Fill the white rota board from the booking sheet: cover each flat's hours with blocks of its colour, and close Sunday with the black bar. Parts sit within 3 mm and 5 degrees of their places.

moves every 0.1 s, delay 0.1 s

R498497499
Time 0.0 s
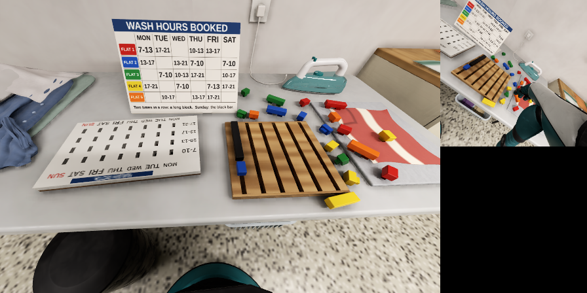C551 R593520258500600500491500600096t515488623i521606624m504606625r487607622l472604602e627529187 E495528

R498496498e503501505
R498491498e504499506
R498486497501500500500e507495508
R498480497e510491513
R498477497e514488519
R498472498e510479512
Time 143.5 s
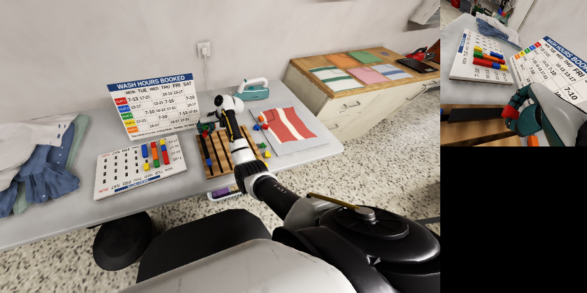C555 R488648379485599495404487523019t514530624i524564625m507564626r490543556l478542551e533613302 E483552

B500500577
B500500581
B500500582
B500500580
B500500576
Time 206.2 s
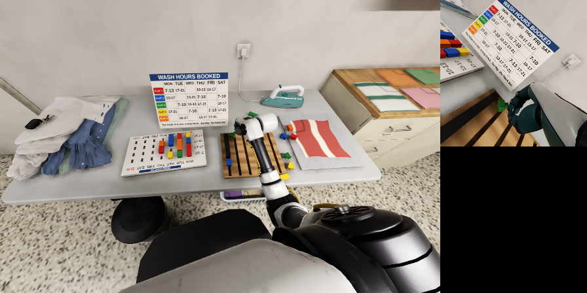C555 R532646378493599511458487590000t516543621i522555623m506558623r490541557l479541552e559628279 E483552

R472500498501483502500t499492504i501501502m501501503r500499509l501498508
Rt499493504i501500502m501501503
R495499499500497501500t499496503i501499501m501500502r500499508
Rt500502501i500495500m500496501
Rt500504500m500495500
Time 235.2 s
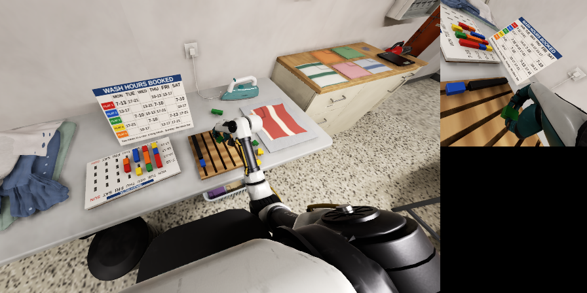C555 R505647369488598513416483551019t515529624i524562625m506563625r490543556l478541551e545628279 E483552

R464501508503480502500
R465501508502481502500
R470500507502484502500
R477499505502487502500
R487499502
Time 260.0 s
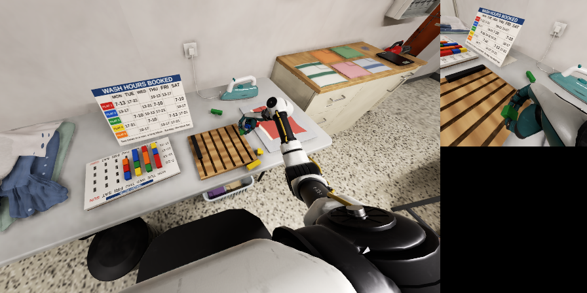C555 R537648385469593478431494572019t515529624i524563625m506563625r490541557l478542552e572612300 E483552

R458498510513486492500
R458498510514487493500r500502499
R459499510514487494500
R459498510514487494500
R459498510514487495500
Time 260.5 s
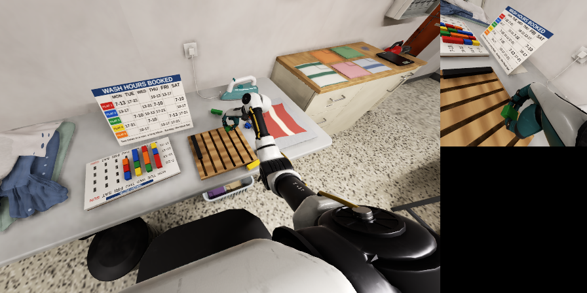C555 R517648391485599494415490552019t515529624i524563625m506563625r490543556l478541551e552612304 E483552

R459499510514487496500
R460499509514487496500
R464499508513488497500
R471498507512491498500
R481499504508494499500
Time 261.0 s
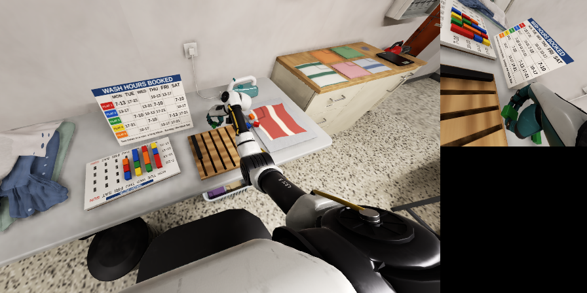C555 R498649396491599514405487529019t515529624i524563625m506563625r490543556l478541551e536608307 E483552

R490498501
hold
hold
hold
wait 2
R501498498
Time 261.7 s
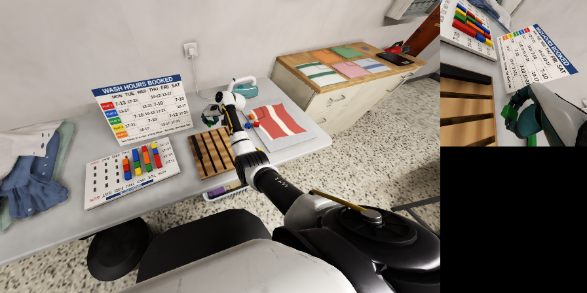C555 R493649398491597520404486523019t515529624i524563625m506563625r490543556l478541551e533607307 E483552

hold
hold
R499498499
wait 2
B500500502
B500500511
B500500524
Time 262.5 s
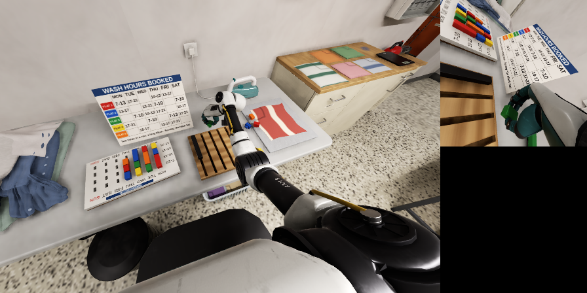C555 R493649398491597520404486523019t515529624i524563625m506563625r490543556l478541551e533608307 E483552

B500500536
B500500547
B500500558
B500500566
B500500571
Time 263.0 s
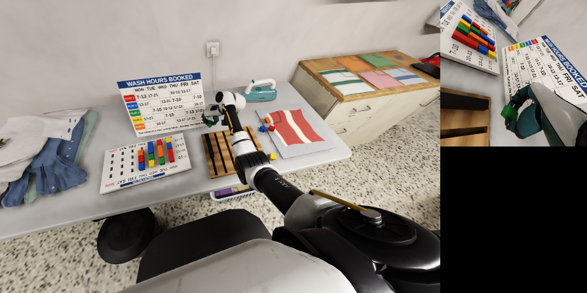C555 R493649398491597520404486523019t515529624i524563625m506563625r490543556l478541551e533608307 E483552

B500500576
B500500579
B500500578
B500500575
B500500570
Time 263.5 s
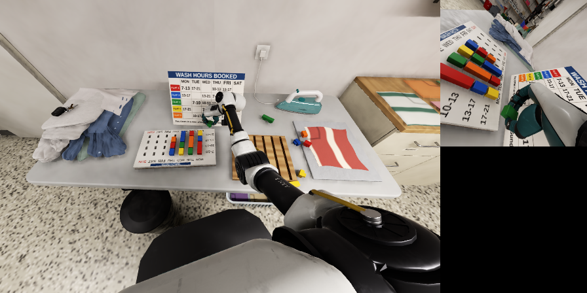C555 R493649398491598520404486523019t515529624i524563625m506563625r490543556l478541551e533608307 E483552

B500500563
B500500555
R500498499 B500500546
B500500534
B500500522
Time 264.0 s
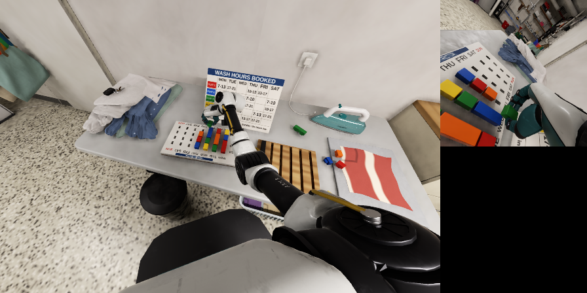C555 R493649398491598520404486523019t515529624i524563625m506563625r490543556l478541551e533608307 E483552

hold
hold
hold
R498499499 B500500500
R497501499501499500500
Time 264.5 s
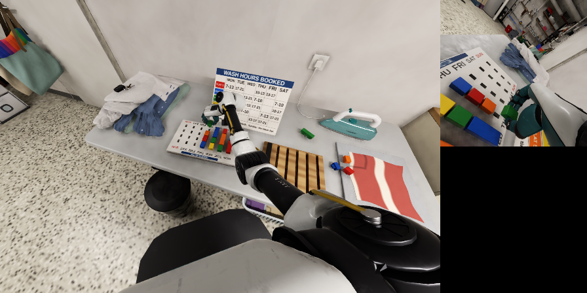C555 R493649398491597520404486523019t515529624i524563625m506563625r490543556l478541551e533608307 E483552

R496502499
R496503499501499501500
R496504499501499501500
R498504499
R499504499
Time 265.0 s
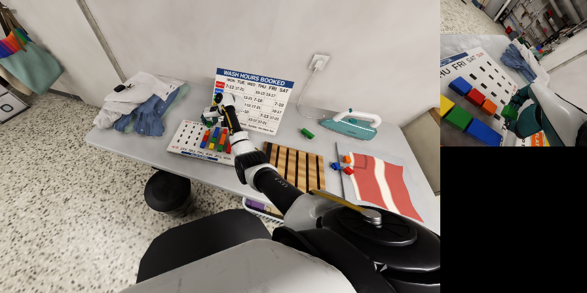C555 R492651398490597521404485522019t515529624i524563625m506563625r490543556l478541551e533607307 E483552

R500504499
R500504499
R499504499
R499505498
R499505498t500516495
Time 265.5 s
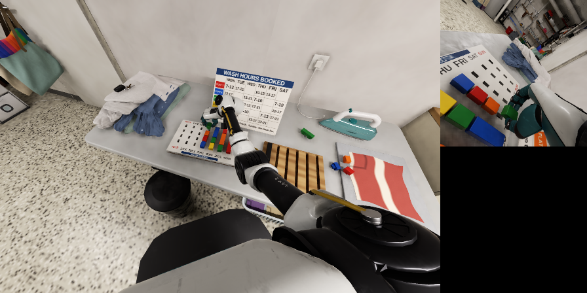C555 R492654398490597522404485522019t515529624i524563625m506563625r490543556l478541551e533607307 E483552

R499505498
R499504499
R499503499
R500502499501500499500
R502500500502500497500
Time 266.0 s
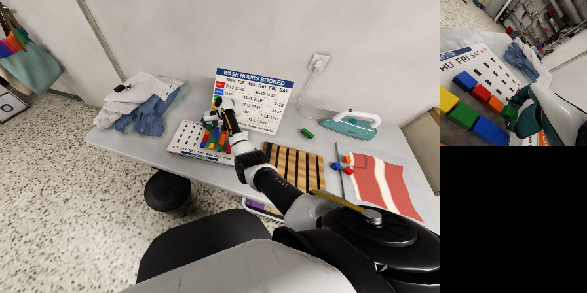C555 R492657398490597522404485522019t515529624i524563625m506563625r490543556l478541551e533607307 E483552

R502499500502500495500
R500499499503500491500
R498500498504501489500
R497502498503501490500
R498504498502500494500
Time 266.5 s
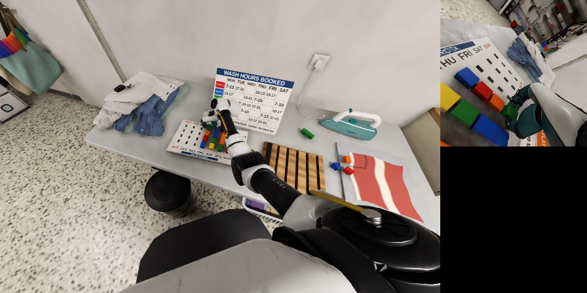C555 R492657399499597526403494521019t515529624i524563625m506563625r490543556l478541551e529608306 E483552

R499504499501500497500
R499505498
hold
R500501499
hold
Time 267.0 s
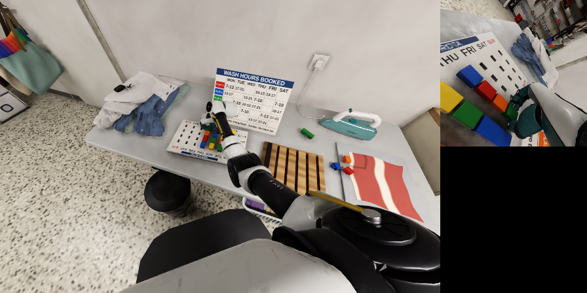C555 R491660398505596527402499522019t515529624i524563625m506563625r490543556l478541551e527608305 E483552

hold
R500498499t500512497i499493498m500493498
R500497499t500505499i500497499m500497499
Rt500499500i500501500m500501500
R500495499t500497500i500503500m500503500
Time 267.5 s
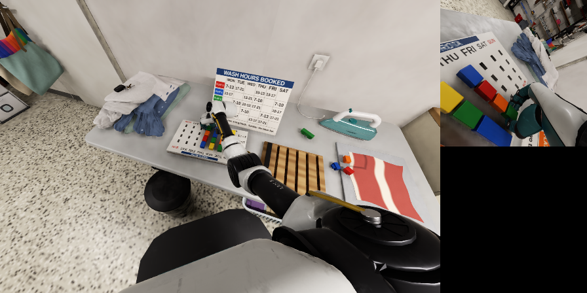C555 R491660398505596527402499522020t515529624i524564625m506564626r490543556l478541551e527608305 E483552

R500486498t500496500i500504500m500504500
R502476497500502500500
R508473491499509500500t500499500i500503500m500503500r500499502l500499501
R515477485498515500500l501498503
R521485480498519500500r500498506l501498505
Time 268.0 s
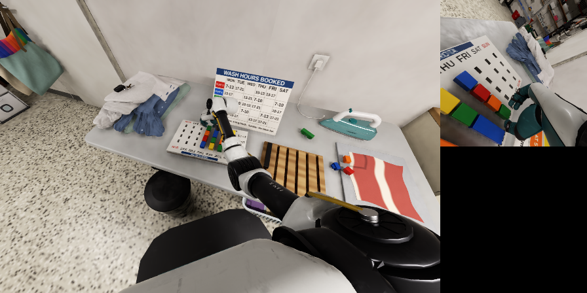C555 R494652396507596526404499529029t515525624i524569625m506569626r490543557l478541551e527610303 E483552

R523490479498520501500t500499500r500499504
R523495479498521501500r500497504
R523497480498521501500r500498504l500500502
R522499479498521501500
R523500479498521501500l500500502
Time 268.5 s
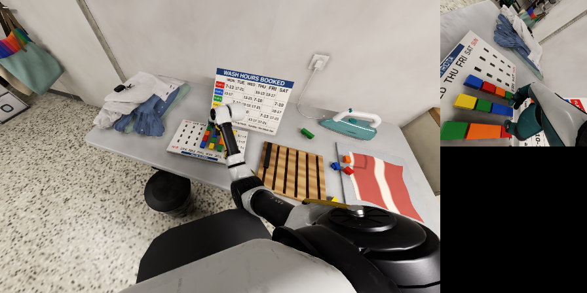C555 R504649388512597520418499557030t515524624i524569625m506569626r490539563l479539556e530620291 E483552

R523500479498521501500r500501501
R523499480498521501500r500501501l501500502
R523499480498521501500r500501501
R523500480498521501500
R523500479499521501500
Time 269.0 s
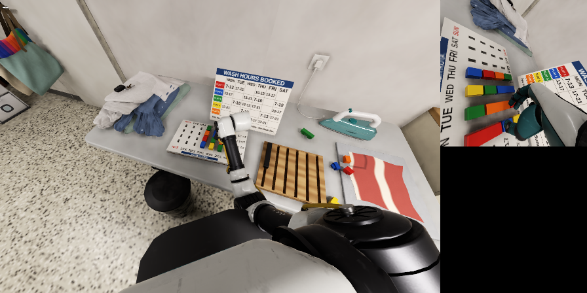C555 R517649377516598511447499585030t515524624i524569625m506569626r490540566l479539559e533627279 E483552

R523499479499520501500
R523499480499520502500
R524499480499521502500
R524500479499521502500
R524500479499521501500
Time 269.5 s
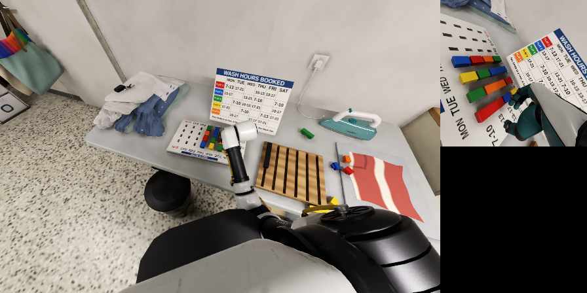C555 R529650367515599504480499598030t515524624i524569625m506569626r490540566l479539559e536630270 E483552

R524500479500521501500
R524499480500521501500
R524499479500521502500
R524499479500521502500
R524500479500521502500
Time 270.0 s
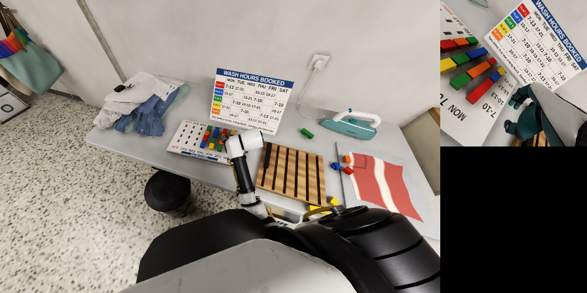C555 R541650357512599499516499599030t515524624i524569625m506569626r490540566l479539559e541633262 E483552

R523500480500521502500
R524500479500521501500
R524499479500520501500
R524499479501520502500
R524499480501521502500
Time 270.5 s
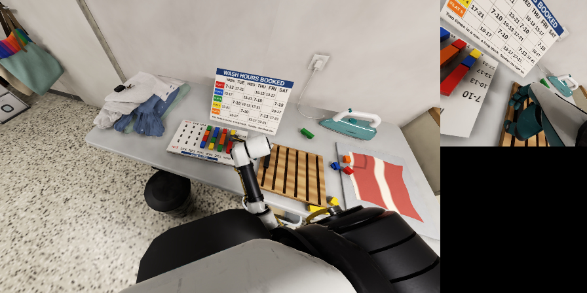C555 R553651347507600496549500587030t515524624i524569625m506569626r490540566l479539559e548634255 E483552

R524500479501521501500
R523500479501521501500
R523500479501521501500
R523499479501521501500
R524500479501521501500
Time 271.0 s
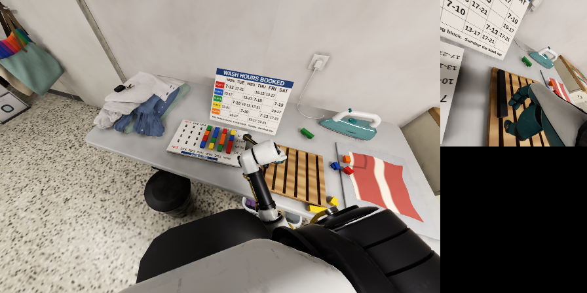C555 R565651337503600497577500564030t515524624i524569625m506569626r490540566l479539559e558634250 E483552

R524499479501521501500
R524499479501521501500
R522500480502520501500
R518500483502517500500
R514499487501513500500
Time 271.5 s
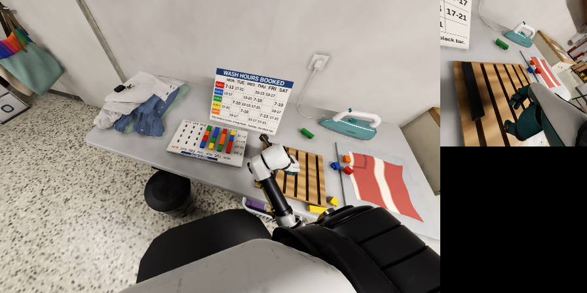C555 R577652327500600500594501533030t515524624i524569625m506569626r490540566l479539559e572631246 E483552

R507498493500507500500
hold
R499499500
hold
R499499500
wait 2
R498499501
hold
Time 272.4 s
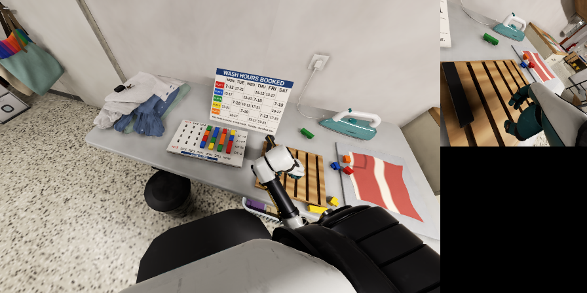C555 R580652325499600500597500525030t515524624i524569625m506569626r490540566l479539559e577629245 E483552

hold
hold
hold
B500500492
B500500476
B500500459
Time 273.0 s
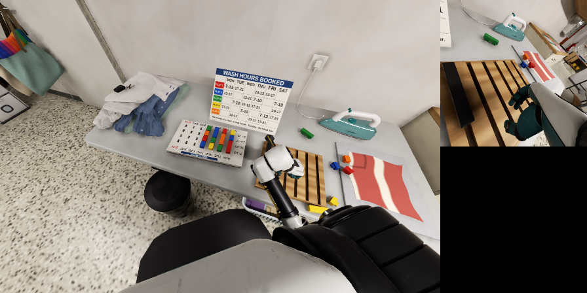C555 R580652325500600500597500525030t515524624i524569625m506569626r490540566l479539559e577629245 E483552

B500500446
B500500436
B500500431
B500500431
B500500435
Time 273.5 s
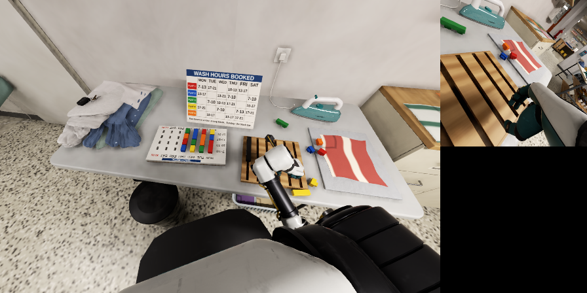C555 R580652325499600500597501525030t515524624i524569625m506569626r490540566l479539559e577629245 E483552

B500500444
B500500455
B500500472
B500500488
hold
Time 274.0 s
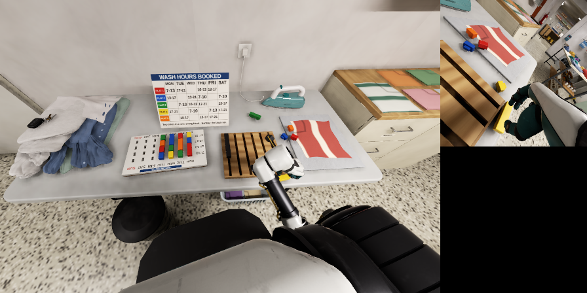C555 R580652325499600500597501525030t515524624i524569625m506569626r490540566l479539559e577629245 E483552

hold
hold
hold
Rt500492500i500508500m500508499
Rt500481500i500520500m500520499
Rt500474500i500525500m500523500
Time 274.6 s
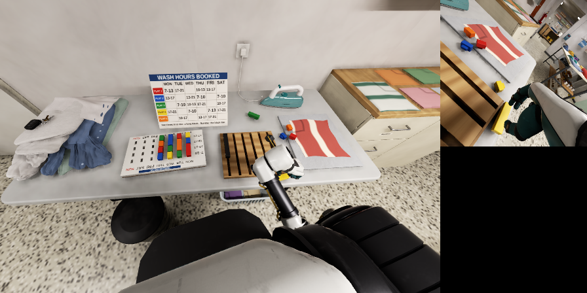C555 R580652325500600500597500525030t515524624i524569625m506569626r490540566l479539559e577629245 E483552

Ri500519500m500520500
Ri500510500
Rt500496500
hold
hold
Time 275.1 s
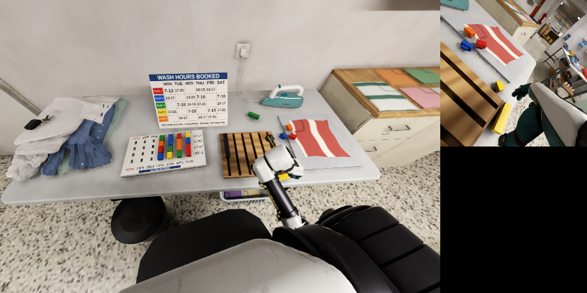C555 R580652325500600500597500525086t515496624i524597626m507597625r490540566l479539559e577629245 E483552

R499501500
R500508500
R501516500500501499500
R501521499
R500520499
R500516500
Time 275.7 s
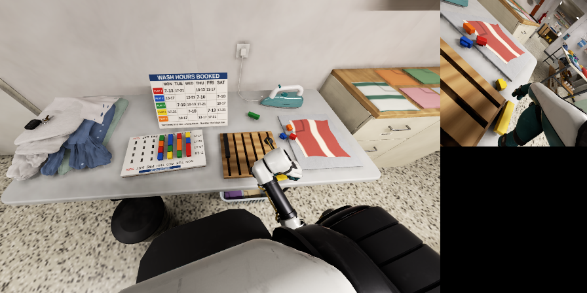C555 R581658325500600500597500524086t515496624i524597626m507597625r490540566l479539559e575630243 E483552

R499512500
R499506500
hold
hold
hold
Rt500502500m500498500
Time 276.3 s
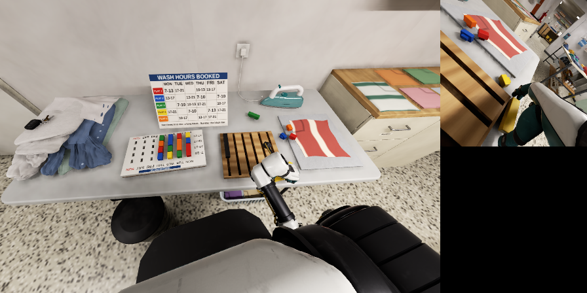C555 R581663325500600500597500524086t515496624i524597626m507597625r490540566l479539559e574630242 E483552

Rt500505500i500496500m500495500
Rt500505500m500495500
Rt500505500m500495500
Rt500505500i500497499m500495500
Rt500505500i500497500m500495500
Rt499500500i500496500m500500501
